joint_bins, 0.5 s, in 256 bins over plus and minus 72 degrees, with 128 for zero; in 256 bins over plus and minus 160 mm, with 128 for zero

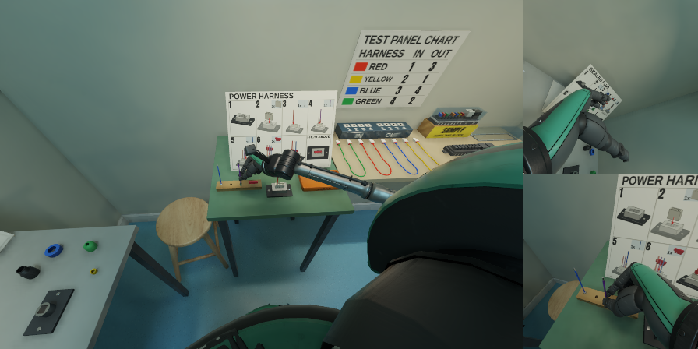R joints 14 52 -33 107 26 -41 82, 519 -209 82, 25 54 -81, 91 -42 0, 0, tips 15 36 124, 17 50 125, 7 44 72, -10 41 64, -21 39 58. L joints -31 2 81 124 107 -55 45, 219 549 344, 90 -42 13, -44 -87 20, 96, tips 15 12 123, 21 -106 124, 4 -106 125, -13 -107 122, -28 -104 102. Torso joints 333. Base. Head -29 45. Camera 91 -39 589, 58 -34 -74, -48 -87 2

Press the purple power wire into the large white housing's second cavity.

86 161 153 155 126 140 152 0 128 128 128 128 128 128 128 128 128 128 128 128 128 128 128 128 128 128 128 128 128 128 255 128 128 128 128 128 128 128 128 128 128 128 128 128 128 128 128 128 128 128 128 128
